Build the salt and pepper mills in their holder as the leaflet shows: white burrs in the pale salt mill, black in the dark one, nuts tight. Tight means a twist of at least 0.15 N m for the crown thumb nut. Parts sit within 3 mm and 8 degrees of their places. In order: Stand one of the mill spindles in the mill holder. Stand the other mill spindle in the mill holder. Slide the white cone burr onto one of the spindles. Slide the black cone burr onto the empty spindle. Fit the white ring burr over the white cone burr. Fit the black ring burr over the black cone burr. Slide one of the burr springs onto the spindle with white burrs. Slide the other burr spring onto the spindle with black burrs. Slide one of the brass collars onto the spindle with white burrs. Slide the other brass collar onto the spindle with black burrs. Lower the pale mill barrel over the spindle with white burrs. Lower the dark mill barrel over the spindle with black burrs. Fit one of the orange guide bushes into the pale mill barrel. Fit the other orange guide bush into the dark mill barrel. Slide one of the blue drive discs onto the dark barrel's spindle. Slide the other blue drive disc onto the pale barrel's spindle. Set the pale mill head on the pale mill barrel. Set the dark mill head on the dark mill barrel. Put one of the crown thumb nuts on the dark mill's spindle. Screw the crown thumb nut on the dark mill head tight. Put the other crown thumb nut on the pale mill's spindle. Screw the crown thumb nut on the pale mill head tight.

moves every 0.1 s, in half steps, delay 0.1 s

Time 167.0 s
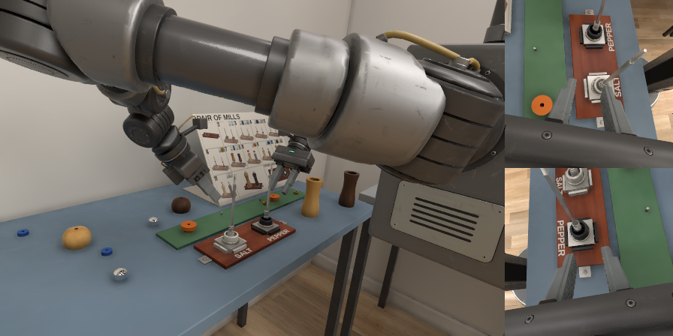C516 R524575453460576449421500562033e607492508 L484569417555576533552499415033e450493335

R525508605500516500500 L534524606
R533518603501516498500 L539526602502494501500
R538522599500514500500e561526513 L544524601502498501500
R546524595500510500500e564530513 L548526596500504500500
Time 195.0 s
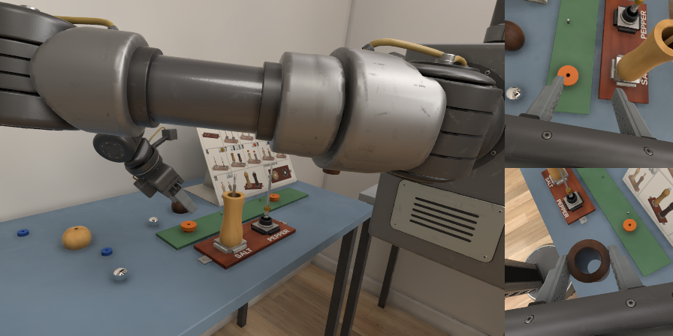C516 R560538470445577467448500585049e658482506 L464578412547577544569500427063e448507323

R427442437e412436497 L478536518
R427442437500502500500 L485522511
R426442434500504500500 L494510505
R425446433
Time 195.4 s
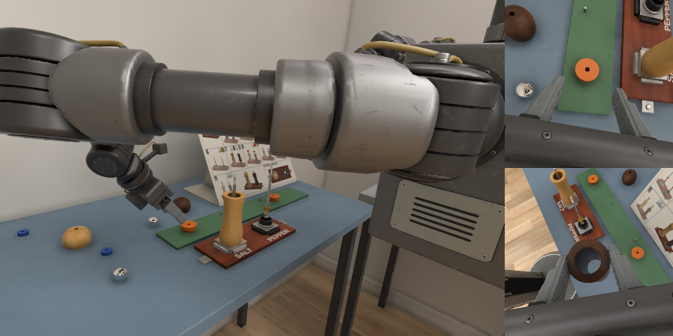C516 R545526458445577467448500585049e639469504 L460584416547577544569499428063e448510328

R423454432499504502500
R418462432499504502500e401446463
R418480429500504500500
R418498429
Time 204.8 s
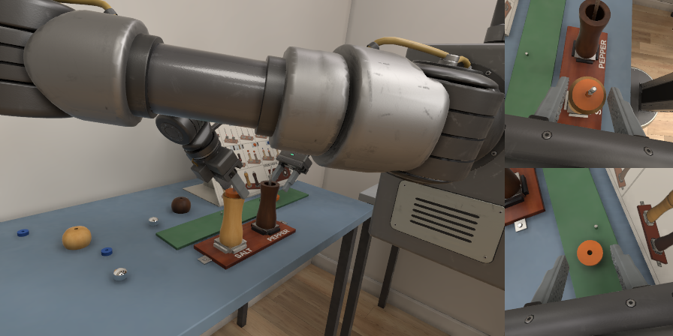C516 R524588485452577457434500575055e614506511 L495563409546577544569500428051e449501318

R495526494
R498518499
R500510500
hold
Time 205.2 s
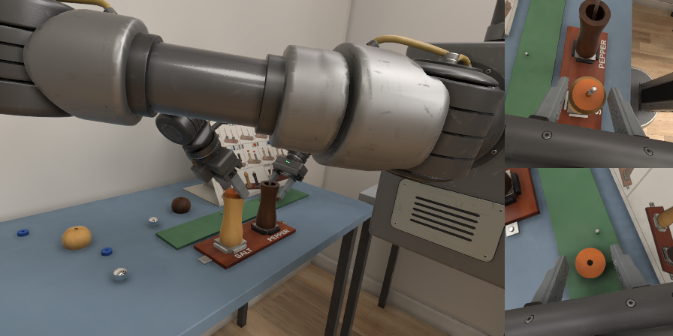C516 R523593483452577458434500575055e613509511 L495563410546577544569500428051e449501318

hold
R500500500
hold
R500500500500500500476
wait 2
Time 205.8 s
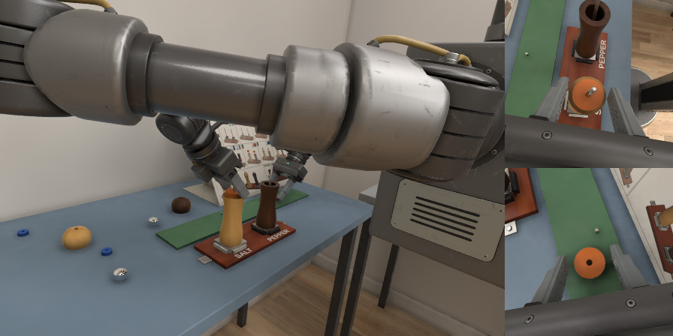C516 R523593483452577458434500575055e613509511 L495563409546577544569500428051e449501318

hold
hold
hold
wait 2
R500478500500500500490 L487482486
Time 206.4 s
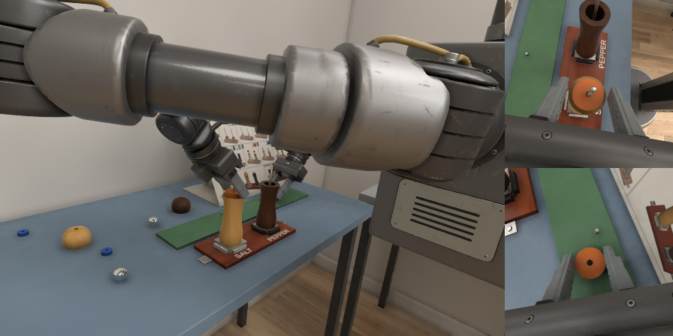C516 R523593483452577458434500575038e612509511 L495563409546577544569500428051e449501318

R501456496 L471466475500496500500
R501430481 L447458464500484500500
R502418462500498500500 L430464461500472500500
R499414446 L414480470500464500500
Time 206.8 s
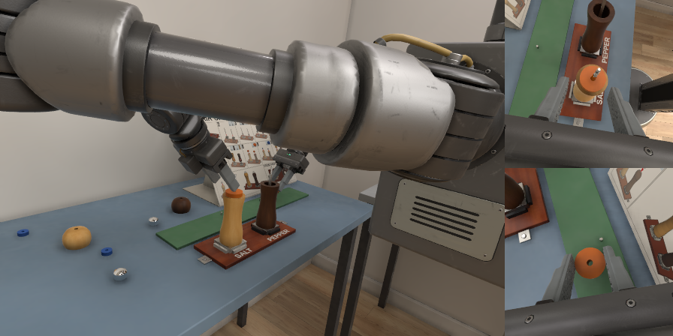C516 R523581480451577458434500575037e615501511 L486556403541577549576500435051e451499306

R498422433500496500500 L406496481500460500500
R499430424e490454490 L401512492500460500500
R500434420498496499500 L400520497500460500500
R498434416 L400528497500460500500
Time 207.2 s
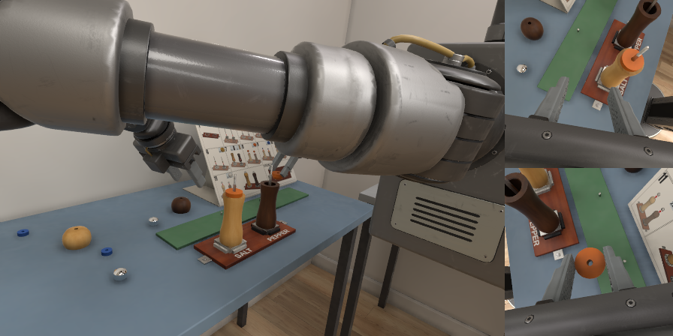C516 R523566465453577457433500574037e614492510 L466557401527576559591500459051e453501297

R497436413 L400530497500458500500e505508486
R498442416500500500500 L402532501499460502500
R499446421500502500500 L401532502499460502500
R499452431 L401536502500458500500
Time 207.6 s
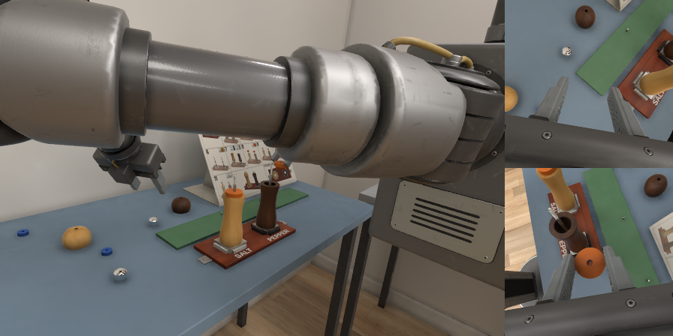C516 R522554448452577457433500574037e609484507 L445564400509577563599499486051e453503296

R500462444500502500500 L402536501502458501500
R500472458 L402538501501460503500
R499480473 L401536502499460502500
R501490488 L403536503499458502500
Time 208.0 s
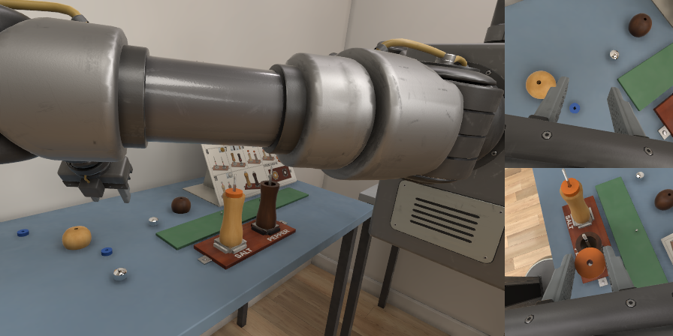C516 R522547438452577458434500575037e605479504 L425571400491577563599499515051e452507299

L405536504500458500500
L406538503502458501500
R500500500 L406536503501458503500
Re499494497 L408536502499460502500
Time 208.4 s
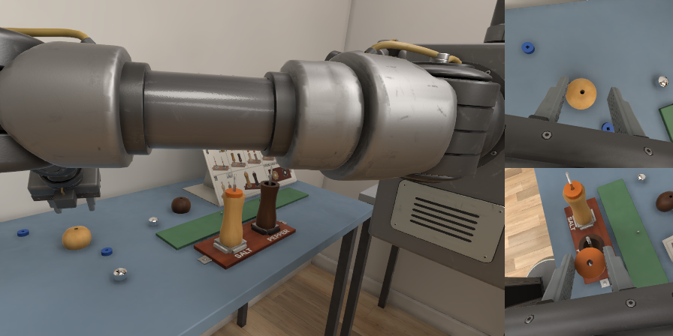C516 R522547438452577458434500575037e604478504 L405579400473577558590500543051e450511305

R500500500500502500500 L411534506499460502500
L416534505499460502500
L426530505502460501500e495516557
L442524503502466501500
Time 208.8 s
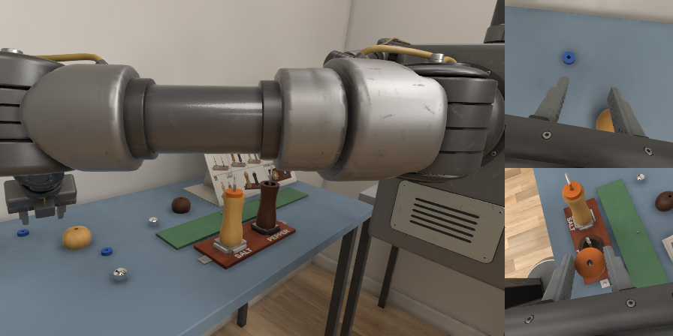C516 R522547438452577458434500575037e604478503 L388586401458577548575499566051e449515317

L456516504499472502500
L476510503499480502500
L491504503499486502500
L497502501500492500500
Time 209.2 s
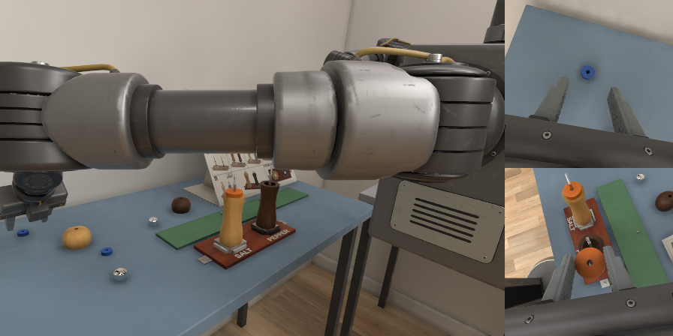C516 R522547438452577458434500575037e604478503 L381589401450577541563500577051e449517323

hold
hold
hold
R484500484
R467500470
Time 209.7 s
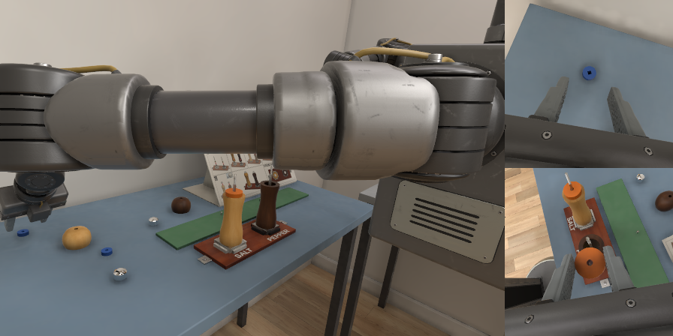C516 R522547438452577458434500575037e603478503 L381589401450577540562500578051e449517324

R461502465
R464504471
R479512481
R493522493
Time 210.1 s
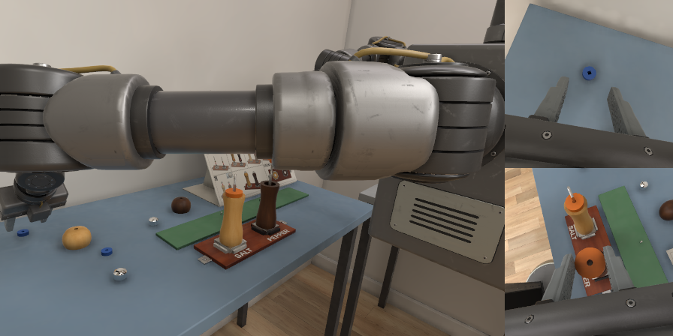C516 R514548431452577458434500575037e594478499 L381589401450577540562500578051e449517324

R502534501
R502544501e489528505
R500552500e488530504
R500552500
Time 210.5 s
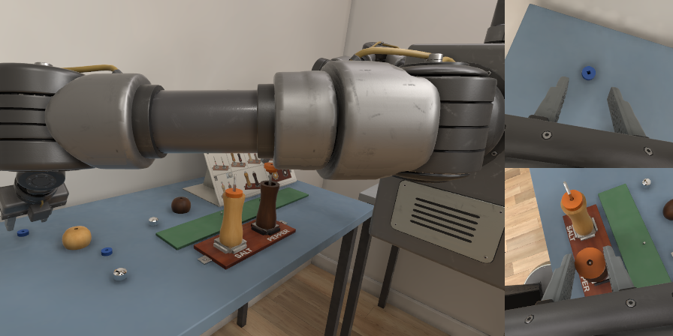C516 R514555431452577458434500575037e592484500 L381589402450577540562500578051e449517324

R501542498
R500528500
R500512500
hold
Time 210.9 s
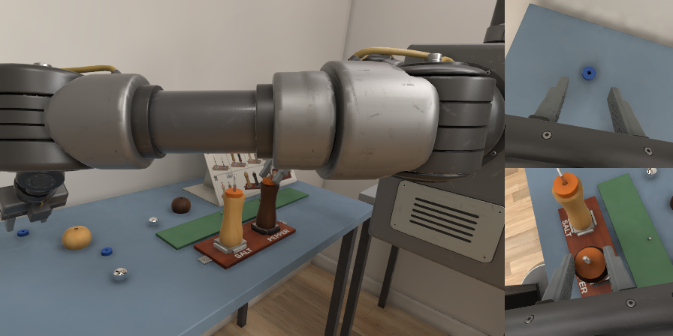C516 R514563431452577458434500575037e590488501 L381589402450577540562500578051e449517324

hold
R500502500500500500514 L483504515500500500486
L466512528
L462528534
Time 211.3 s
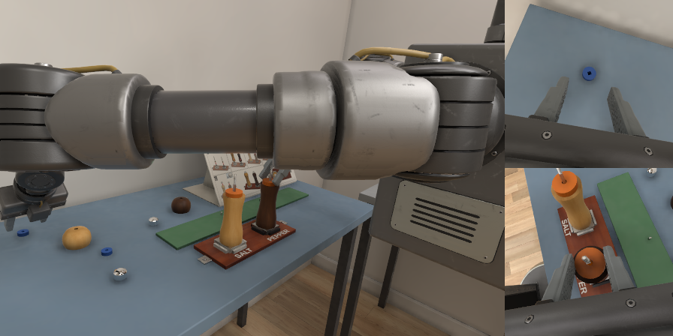C516 R514563431452577458434500575038e591489501 L379589403450577540562500578049e449518329

L469538527
L483538515
R501498498 L492526504
L498514499
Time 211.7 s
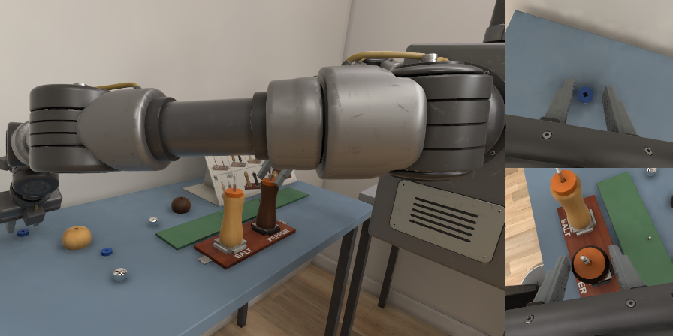C516 R514564431452577458434500575051e590489501 L374596408450577540563500578037e451523339

L500504500
hold
hold
hold
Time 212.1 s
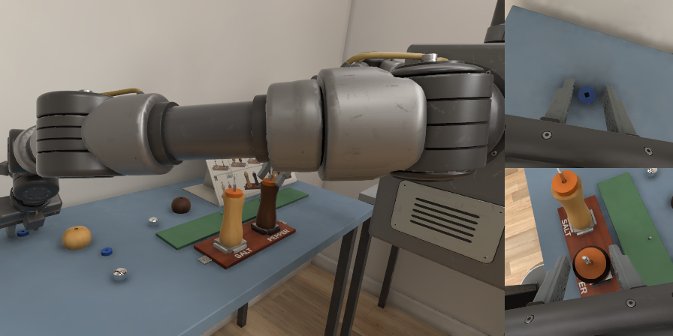C516 R514563431452577458434500575051e590489501 L374597408450577540562500578037e451523339

L501500498500500500477
hold
L500500500
hold
hold
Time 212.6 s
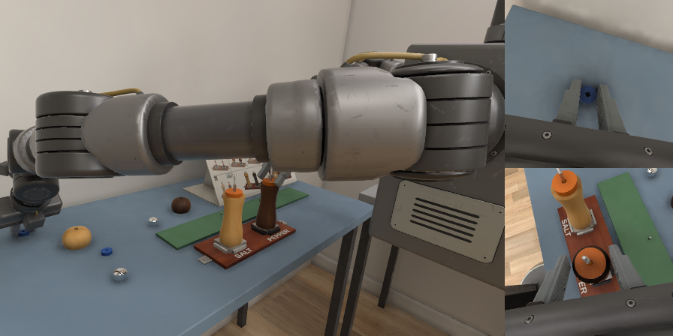C516 R514563431452577458434500575051e591489501 L374597408450577540562500578021e451523339

hold
hold
L500498500500500500490
hold
hold
L500500500
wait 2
R512484511 L503476499500504500500
R527470524 L507450500500508500500
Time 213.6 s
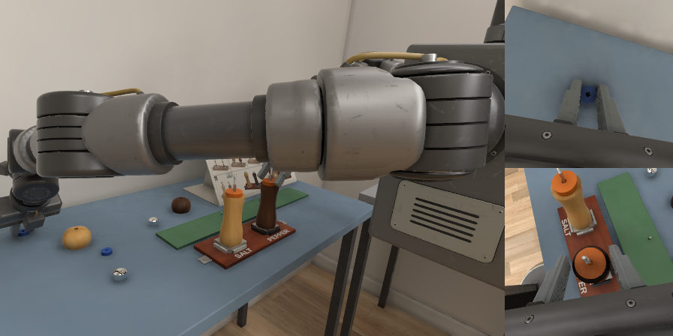C516 R515563432452577458434500575051e592488501 L374596408451577540563500577020e450523338

R546460542 L522428503502520501500
R563462556500498500500 L544424506500532500500
R573474567e603486530 L560432508500540500500
R575488574e612496529 L574444510500542500500
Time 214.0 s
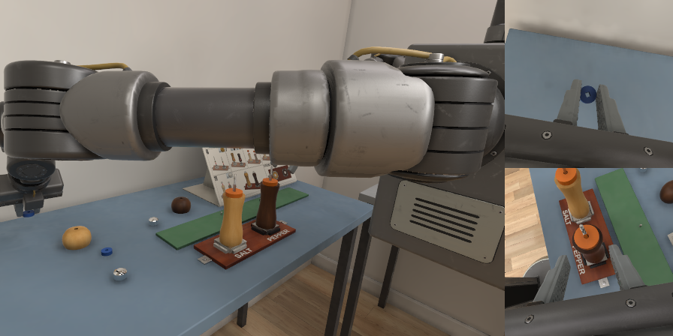C516 R526555442452577458434500575051e609484507 L381582409458576549577500564020e449513328

R576500577500502500500e612508524 L584458512500542500500
R577508575e611516519 L590464514500542500500
R579512576498502499500e611520511 L593468516499542497500
R577516575498502499500 L596472515499542497500
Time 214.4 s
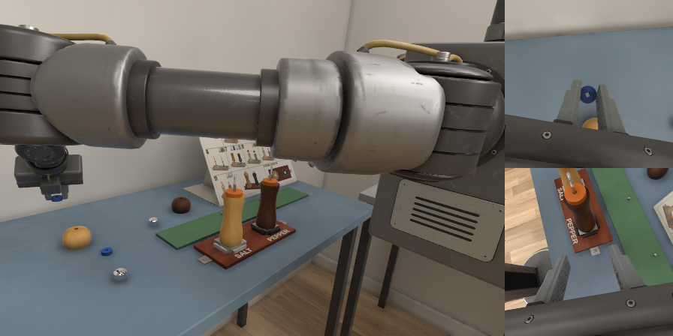C516 R542556458451576458435500576051e632487511 L399574411474576559592501539020e449508318

R573516574 L596474515501542498500
R570518571501500498500 L598476517500542500500
R560516561501498498500 L595478517500542500500
R546512549 L598480519499542497500
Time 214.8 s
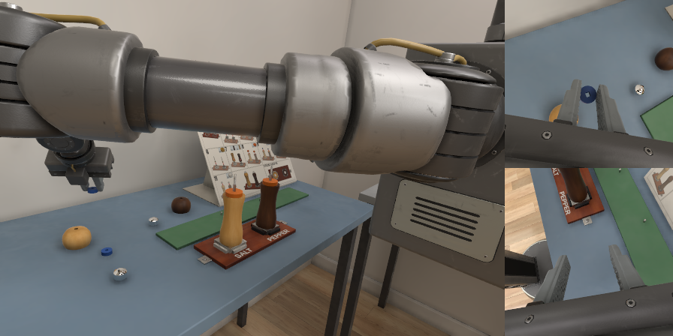C516 R557560472451576458435500576051e652492510 L418569415492576564599501511020e449505314

R534510536 L598482519499542497500e501482506
R523506523500498500500e523500494 L598480519500542500500e501480506
R510502510 L600478518500542500500
L600478518501542498500
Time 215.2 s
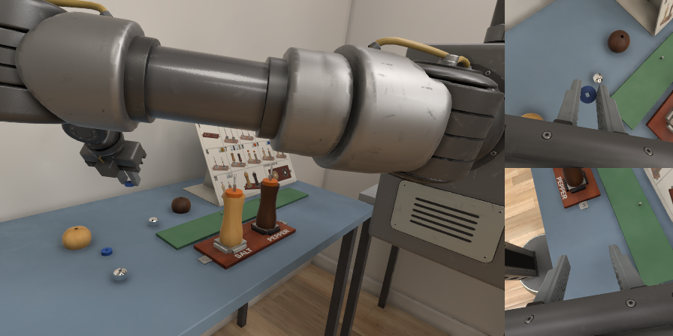C516 R562561478451576457434500575051e658493509 L438564419511577563598501482020e449502315

R500502500 L601480519499542497500
L600478521498542499500
L600478521500540500500
L601478519500540500500
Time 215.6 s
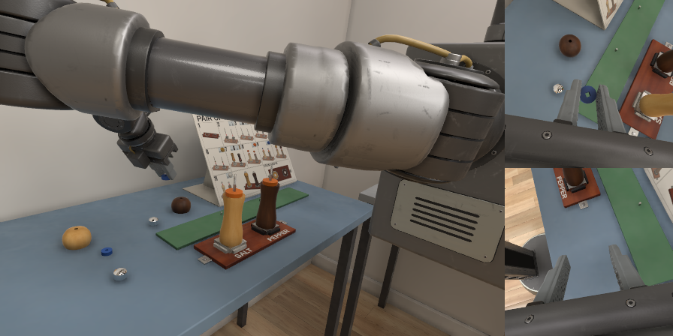C516 R562561478452576457434500575051e658493509 L459560423529577557589501454020e449499321

L602478517500540500500
L601476516498542499500e504476551
L598478517499542497500e505472552
L598478517501540498500e509476557
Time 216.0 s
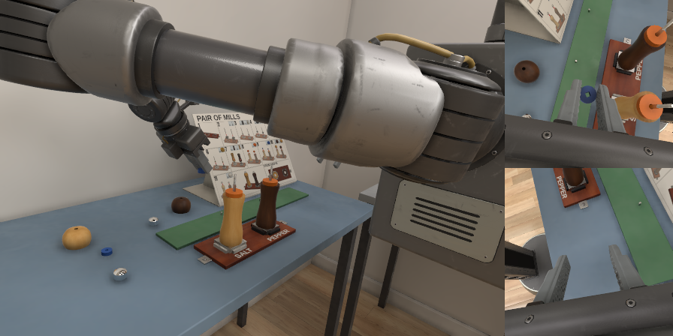C516 R562561478452576457434500575051e657493509 L480556426544577546572500430020e450494330

L596478515500540500500
L595478514500542500500
L586482513500540500500
L580484511500538500500
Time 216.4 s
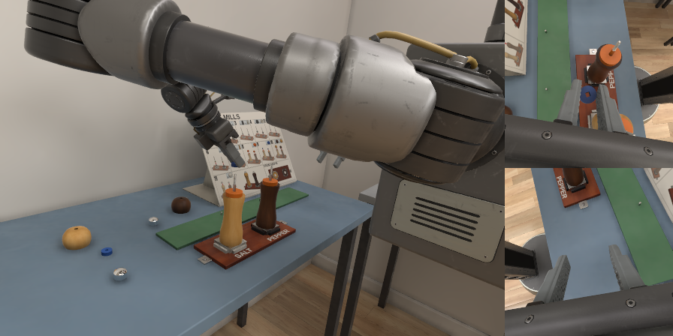C516 R562561478452576457434500575051e657493509 L499551429556577531549500413020e452490344

L560486508500534500500
L544490506498530499500
L525494503498520499500
L510498500501512498500
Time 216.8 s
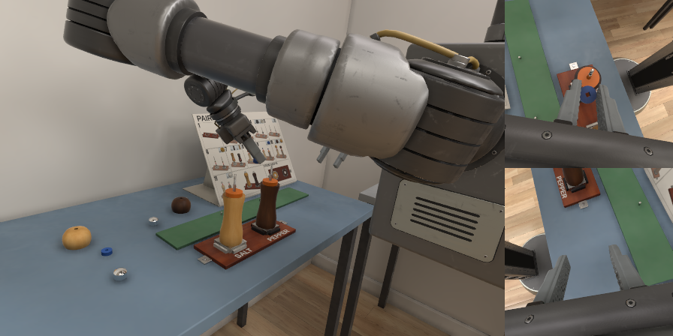C516 R562561478452576457434500575051e657493509 L509549431561577519530500404020e456487353

L501500498501506498500
hold
L500500500
hold
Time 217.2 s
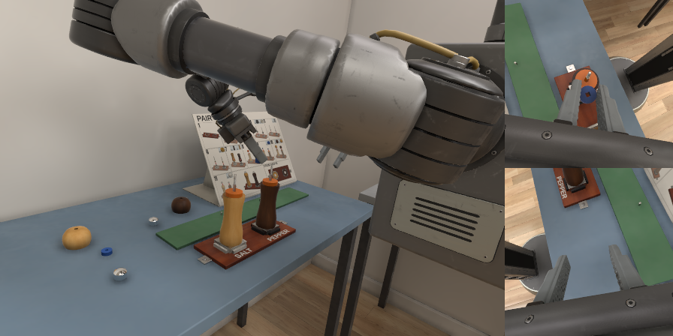C516 R562561478452576457434500575051e657493509 L509549430562576517527500404020e456487354

hold
L520498506500498500500
L538498512500496500500
L543504512500494500500
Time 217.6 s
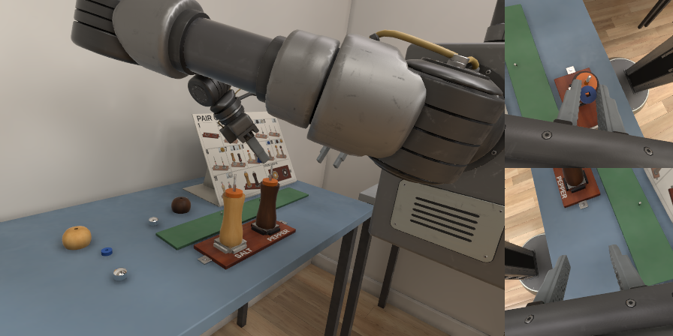C516 R562561478452576457434500575051e658493509 L513549432562577518528500404020e456487356

L532510510
L518518505500498500500
L506526502
L498536499
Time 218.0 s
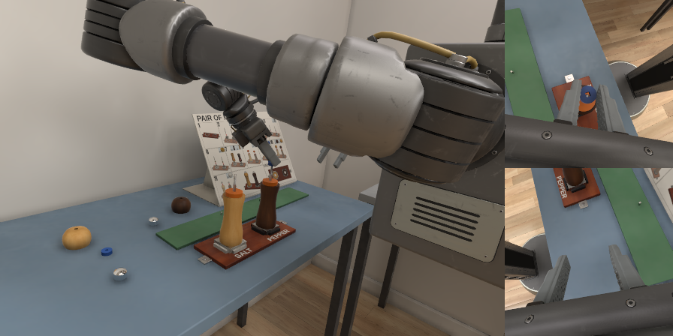C516 R562561478452576457434500575051e658493509 L518553433561577519530500405020e456490358

L498544499
L500540500
L500528500
L500514500
